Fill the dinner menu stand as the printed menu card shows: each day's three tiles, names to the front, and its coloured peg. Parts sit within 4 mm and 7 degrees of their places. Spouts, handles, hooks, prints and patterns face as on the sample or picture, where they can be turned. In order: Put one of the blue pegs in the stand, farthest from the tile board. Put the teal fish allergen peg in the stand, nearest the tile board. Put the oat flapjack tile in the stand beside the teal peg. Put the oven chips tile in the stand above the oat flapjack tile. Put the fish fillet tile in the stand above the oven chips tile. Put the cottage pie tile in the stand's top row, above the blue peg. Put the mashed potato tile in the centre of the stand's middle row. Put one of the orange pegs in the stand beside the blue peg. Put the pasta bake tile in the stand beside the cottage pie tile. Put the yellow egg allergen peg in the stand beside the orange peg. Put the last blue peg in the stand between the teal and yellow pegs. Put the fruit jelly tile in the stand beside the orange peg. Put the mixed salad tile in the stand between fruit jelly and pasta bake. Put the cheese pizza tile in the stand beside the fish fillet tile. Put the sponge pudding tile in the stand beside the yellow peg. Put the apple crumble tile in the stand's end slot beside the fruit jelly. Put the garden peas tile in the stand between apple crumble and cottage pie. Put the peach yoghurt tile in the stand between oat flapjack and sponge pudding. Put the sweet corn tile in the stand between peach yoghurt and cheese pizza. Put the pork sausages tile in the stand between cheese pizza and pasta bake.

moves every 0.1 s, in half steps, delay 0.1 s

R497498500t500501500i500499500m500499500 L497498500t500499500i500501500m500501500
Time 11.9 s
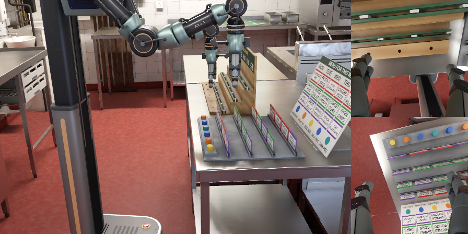C521 R546587565500600500514500599126t500425646i512574647m488574647e471554574 L536620680500600500486500401127t500575645i512426647m488426647e458571691

R486508498t500509500i500491500m500491500 L494500500500508500500t500491500i500509500m500509500
R468524493t500512500i500488500m500488500 L493504499500522500500t500488500i500512500m500512500
R450540490t500511500i500489500m500489500 L489506498500532500500t500489500i500511500m500511500
R439546490500502500500t500508499i500490499m500490499 L486508498500536500500t500492500i500511500m500511500
R429548492t500506500i500489500m500489500 L487508499500536500500t500493500i500511500m500511500
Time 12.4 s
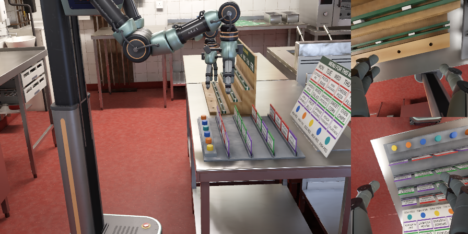C521 R537594563500600500514500599103t500439646i512559647m488559647e462561573 L535621680500600500466500406105t500562646i512440647m488440647e456571691

R419550494t500506500i500489500m500489500 L487508499500538500500t500494500i500511500m500511500
R415548499t500506500i500488500m500488500 L489508498500536500500t500494500i500511500m500511500
R408546503t500507500i500489500m500489500 L489508498499536499500t500494500i500511500m500511500
R403538506500498500500t500508500i500489500m500489500 L490508499499536499500t500493500i500511500m500511500
R397532509t500508500i500488500m500488500 L489508501500538500500t500492500i500511500m500511500
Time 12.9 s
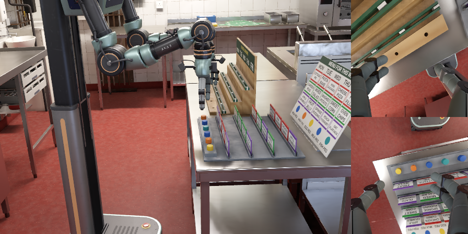C521 R517606563500600500515500599079t500447646i512544647m488544647e443570573 L532624679500600500439500421081t500553646i512456647m488456647e454572691

R397526512t500509500i500488500m500488500 L487508499500538500500t500491500i500512500m500512500
R399520514t500509500i500488500m500488500 L486508498500536500500t500491500i500512500m500512500
R403512515501498501500t500509500i500488500m500488500 L489508498500536500500t500491500i500506500m500506500
R405506516t500511500i500493500m500493500 L490508499500536500500t500490500i500506500m500506500
R413498516t500512500i500494500m500494500 L489508498500536500500t500489500
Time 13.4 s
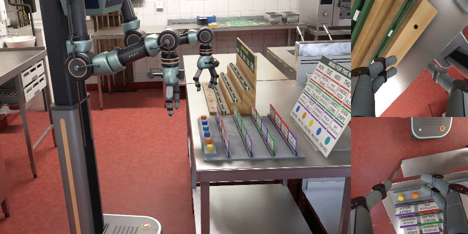C521 R490612566500600500513500599049t500461646i512526647m488526647e416574575 L529626679500600500416500446053t500540646i512470647m488470647e451572690

R417494514t500512500i500496500m500496500 L489508498500538500500i500501500m500501500
R430490512500498500500t500506500i500498500m500498500 L489508498500538500500t500491498i500508498m500508498
R441490511t500508498i500492498m500492498 L489508501500536500500t500495500i500501500m500501500
R461492508t500505500i500499500m500499500 L489508501499534499500t500493498i500506499m500506499
R482496502t500507498i500495499m500495499 L490506502500532497500t500499500i500498500m500498500
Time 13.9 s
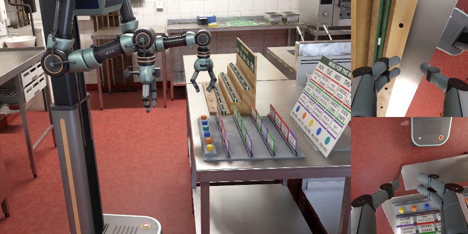C521 R471610569500600500512500599027t500475645i512519646m488519646e395570578 L527629679499600500402499478035t500527645i512476646m488476646e449573690

Rt500513496i500492497m500492497 L492504500501524499500i500498500m500498500
Rt500500501i500502500m500502500 L496502499t500502501
Rt500497502
hold
Ri500503501m500503501
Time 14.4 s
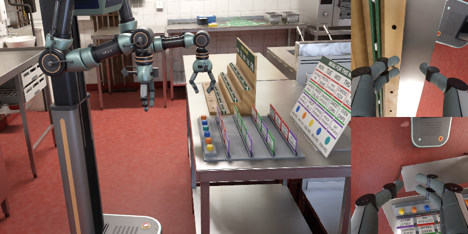C521 R470610569500600500512500599024t500479646i512520646m488520646e393570578 L526630679500600500400500492036t500527646i512474646m488474646e447573690

Rt500499500
R496498502
R496498502 L496496502
R496498502
hold
hold
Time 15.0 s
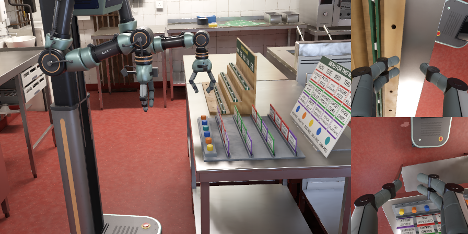C521 R470610569500600500512500599026t500478646i512521647m488521647e393570578 L525630679500600500400500492036t500527646i512474646m488474646e447573690

hold
B499500496
B498499486
B495499472
B493498458
B491498448
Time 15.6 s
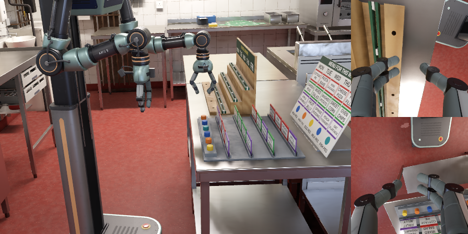C521 R466610567500600500516500599026t500478646i512521647m488521647e389570579 L526630674500600500400500496036t500527646i512474646m488474646e448573688

B489498437
B487498431
B487497426
B487497425
B487498427
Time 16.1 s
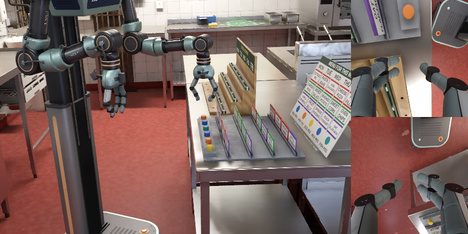C521 R438610555500600500542500591026t500478646i512521647m488521647e365570588 L524630642500600500403500522036t500527646i512474646m488474646e453573675

B488498431
B489498439
B491498448
B493498459
B496499472
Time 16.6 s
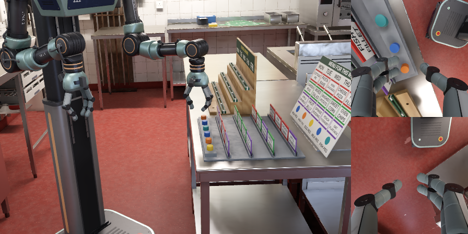C521 R411610550500600500562499579026t500478646i512521647m488521647e349570598 L516630615500600500410500544036t500527646i512474646m488474646e454573665

B498499485
hold
hold
hold
hold
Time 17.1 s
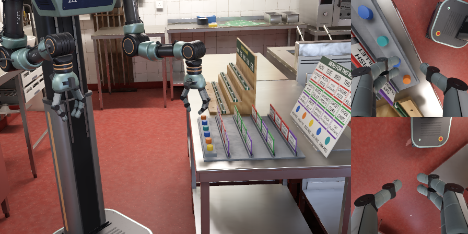C521 R407610550500600500565500576026t500478646i512521647m488521647e348570600 L514630611500600500412500548036t500527646i512474646m488474646e454573663

hold
L501500501500514500500
L507504501500528500500
L510506501500534500500
L511508502500536500500
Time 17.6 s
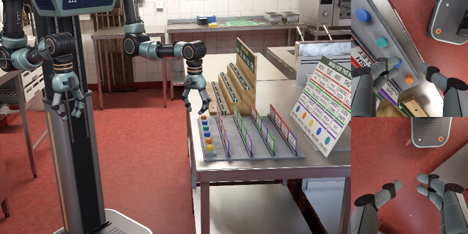C521 R407610550500600500565500576026t500478646i512521647m488521647e348570600 L515631611500600500419500559036t500527646i512474646m488474646e456573663

L509506502500538500500
L509506502500538500500
L509506502499536499500
L509506502499536499500
L509506502500536500500
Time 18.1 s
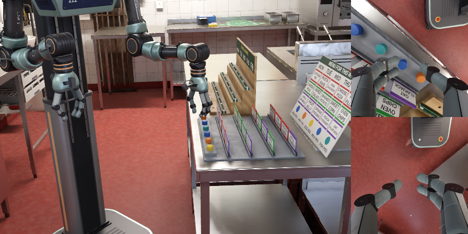C521 R407610550500600500565500576026t500478646i512521647m488521647e348570600 L518633611500600500444500583036t500527646i512474646m488474646e458572664

L511504502500536500500
L511506502500536500500
L510506501500536500500
L510506501500536500500
L509504502500536500500
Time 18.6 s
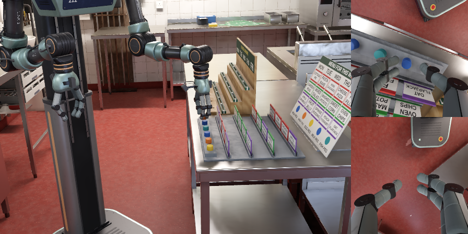C521 R407610550500600500565500576026t500478646i512521647m488521647e348570600 L521635611500600500475500597036t500527646i512474646m488474646e461572664

L509504502500534500500
L507504501500530500500
L504502501500518500500
hold
hold
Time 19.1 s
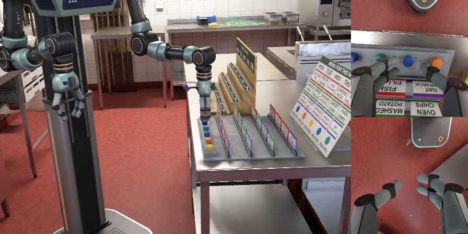C521 R407610550500600500565500576026t500478646i512521647m488521647e348570600 L523636611500600500500500600036t500527646i512474646m488474646e463572663

hold
L496508502t500495500i500504500m500504500
L496516502
L499520501t500495500i500504500m500504500
L500518500499500499500t500495500i500504500m500504500
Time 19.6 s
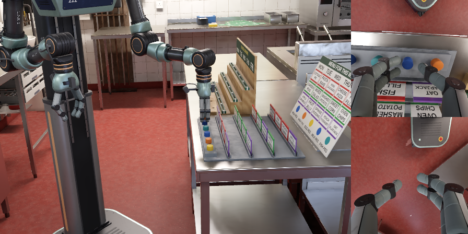C521 R407610550500600500565500576026t500478646i512521647m488521647e348570600 L523639612500600500499500600029t500523646i512477646m488477646e463572663

L499514501t500495500i500504500m500504500
L499510501t500495500i500504500m500504500
Lt500495500i500504500m500504500
L499502501t500495500i500504500m500504500
L499498501t500495500i500504500m500504500
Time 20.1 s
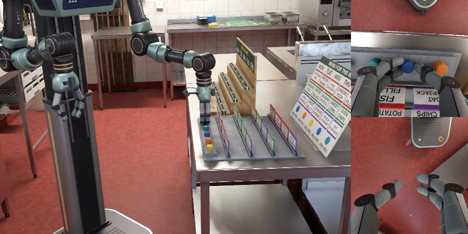C521 R407610550500600500565500576026t500478646i512521647m488521647e348570600 L523642611500600500499500600016t500516646i512483646m488483646e463572663

L499494501t500500499i500504500m500499500
L499486501t500497498i500501499m500502499
L499476501t500493497i500503498m500505498
L499472504t500492497i500503498m500506498
L499474513t500493498i500504499
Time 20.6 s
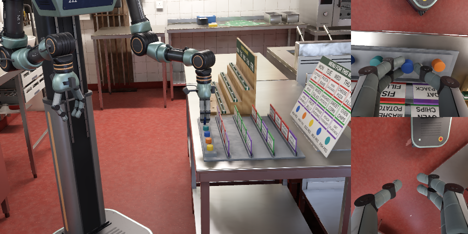C521 R407610550500600500565500576026t500478646i512521647m488521647e348570600 L523638612500600500499500600014t500514645i512484646m488483646e463572664

L502474534
L506472559499500501500
L511470586i500505499
L512472600
L514474607499500501500
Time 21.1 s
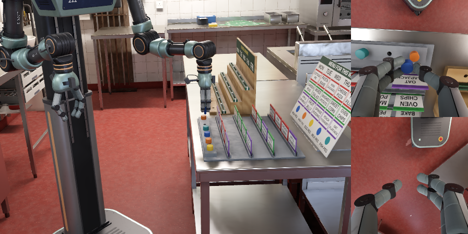C521 R407610550500600500565500576026t500478646i512521647m488521647e348570600 L525631629500600499499501600014t500514645i512484646m488483646e465572681

L514478610
L513482608499500501500
L512488606
L515492608
L515498605499500501500
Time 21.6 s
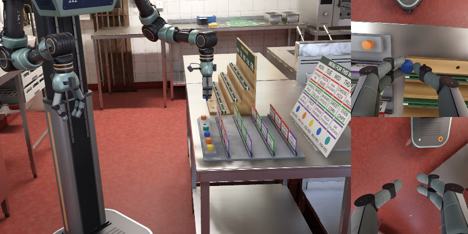C521 R407610550500600500565500576026t500478646i512521647m488521647e348570600 L529627658499600498499502600014t500514645i512484646m488483646e474558715

L517504607
L518508605
L521510605
L522512606
L524512602
